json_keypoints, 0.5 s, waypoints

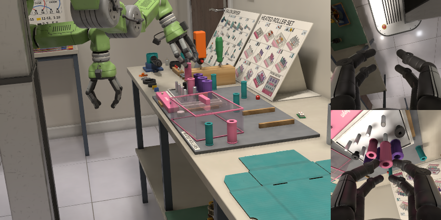R 461 220 932, 41 -23 -88, 50 87 0, 23, tips 18 -19 147, 18 20 147, -18 13 145, -18 -13 145. L 140 183 821, 0 0 -100, -96 26 0, 40, tips 18 28 147, 18 -28 147, -18 -28 147, -18 28 147. Base. Camera 51 -1343 1245, 18 94 -29, 98 -21 -6
{"right": {"points": [411.5, 248.0, 1037.3, 450.1, 201.3, 931.5, 471.4, 238.5, 931.6], "thumb": [18.4, -18.7, 146.8], "index": [18.4, 20.2, 146.8], "middle": [-18.4, 12.8, 144.6], "ring": [-18.4, -12.8, 144.5]}, "left": {"points": [140.1, 183.3, 941.1, 111.0, 190.9, 821.1, 169.2, 174.9, 821.2], "thumb": [18.3, 28.4, 146.9], "index": [18.4, -27.9, 147.1], "middle": [-18.4, -27.8, 146.6], "ring": [-18.4, 28.1, 146.7]}, "base": [0.0, 0.0, 0.000]}

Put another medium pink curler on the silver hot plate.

{"right": {"points": [410.6, 249.1, 1027.3, 452.7, 208.7, 921.5, 466.8, 233.4, 921.5], "thumb": [18.4, -16.7, 145.7], "index": [18.4, 16.9, 145.9], "middle": [-18.4, 16.9, 145.8], "ring": [-18.4, -16.9, 145.7]}, "left": {"points": [140.2, 183.1, 941.1, 111.0, 190.9, 821.1, 169.2, 174.9, 821.1], "thumb": [18.3, 28.9, 146.8], "index": [18.4, -28.7, 147.0], "middle": [-18.4, -27.9, 146.5], "ring": [-18.4, 27.9, 146.9]}, "base": [-0.1, -0.1, 0.000]}
